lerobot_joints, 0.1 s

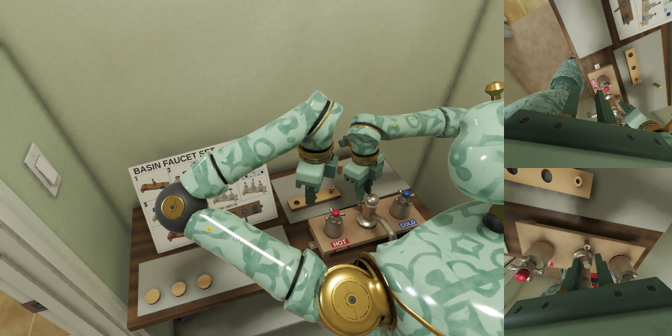R joints 99 10 -84 97 -126 124 19, 405 6 982, -14 -7 -99, 44 -90 0, 26. L joints 124 52 -74 130 -104 134 91, 320 200 1143, 0 0 -100, 82 -57 0, 28. Torso joints 282. Base. Camera -97 381 1675, 71 -9 -70, -23 -97 -10
{"right_j1.pos": 98.7, "right_j2.pos": 9.6, "right_j3.pos": -83.9, "right_j4.pos": 97.3, "right_j5.pos": -125.7, "right_j6.pos": 124.4, "right_j7.pos": 18.9, "right_grip.pos": 24, "left_j1.pos": 124.0, "left_j2.pos": 51.7, "left_j3.pos": -73.8, "left_j4.pos": 129.7, "left_j5.pos": -104.5, "left_j6.pos": 134.2, "left_j7.pos": 90.6, "left_grip.pos": 26, "t1.pos": 281.8, "forward.pos": 0.0, "left.pos": 0.0, "turn_left.pos": 0.0}

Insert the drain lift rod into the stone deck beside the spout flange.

{"right_j1.pos": 99.2, "right_j2.pos": 9.6, "right_j3.pos": -83.8, "right_j4.pos": 97.1, "right_j5.pos": -125.4, "right_j6.pos": 124.7, "right_j7.pos": 18.6, "right_grip.pos": 24, "left_j1.pos": 124.0, "left_j2.pos": 51.7, "left_j3.pos": -73.8, "left_j4.pos": 129.7, "left_j5.pos": -104.5, "left_j6.pos": 134.2, "left_j7.pos": 90.6, "left_grip.pos": 26, "t1.pos": 281.8, "forward.pos": 0.0, "left.pos": 0.0, "turn_left.pos": 0.0}
